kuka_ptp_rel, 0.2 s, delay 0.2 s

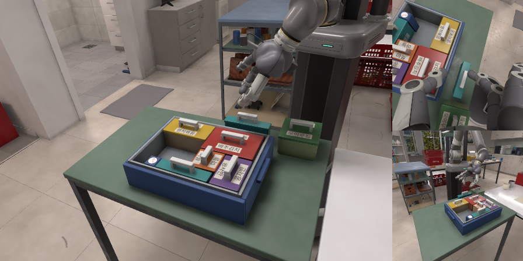R joints -14 23 9 125 138 -54 46, 522 18 925, 23 -50 -83, -83 -55 10, 46, tips 0 -36 176, 30 121 160, 0 33 178, -30 125 157. Torso joints 740. Camera 1091 445 1287, -55 -62 -56, -71 70 -9

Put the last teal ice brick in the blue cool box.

PTP_REL {A1 -0.88, A2 2.72, A3 -1.07, A4 -0.04, A5 1.06, A6 0.25, A7 4.96}
GRIP(45.6)
